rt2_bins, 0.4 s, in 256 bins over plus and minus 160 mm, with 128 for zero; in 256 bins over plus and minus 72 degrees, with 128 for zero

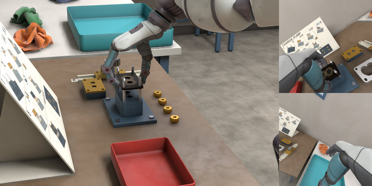R 545 -429 445, 0 0 -100, 100 0 0, 119, tips 21 -14 152, 30 130 154, 6 130 155. L 706 161 105, 3 0 -100, -99 -12 -3, 54, tips 21 -20 153, 34 -94 155, 9 -94 155. Camera 837 1342 585, -12 -91 -40, -99 13 1

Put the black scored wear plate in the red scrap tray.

0 128 128 128 128 128 128 0 128 128 128 128 128 128 128 128 128 128 141 165 128 128 121 171 128 128 128 128 128 128 128 128 128
